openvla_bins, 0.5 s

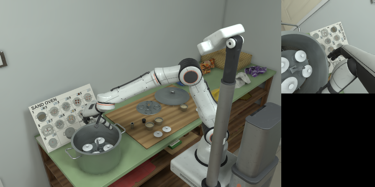R -241 172 1487, 20 57 80, -90 -22 38, 136, tips 22 -13 175, 33 145 177, 9 147 177, -14 57 93, -30 55 84. Base. Camera 1110, -2 -86 -51

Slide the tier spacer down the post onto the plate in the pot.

168 86 153 115 146 148 155 128 145 128 128 111 128 128 113 128 128 128 128 128 128 128 128 128 128
